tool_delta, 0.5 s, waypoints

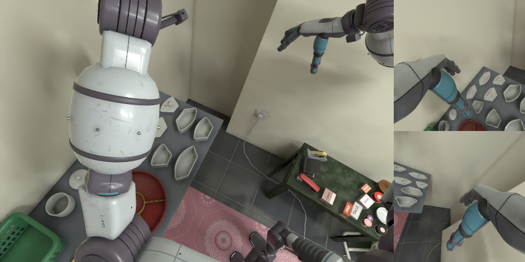R 396 490 587, 0 100 0, -64 0 77, 119, tips 21 -14 152, 30 130 154, 6 130 155. L -146 419 413, 0 100 0, 64 0 -77, 115, tips 22 11 152, 33 -122 155, 9 -126 154. Base. Camera 898, 6 87 48, 100 -7 0

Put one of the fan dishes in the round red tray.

R500500500t500500500 L560498610500500488474t500485501i500511500m500516500 B500500500
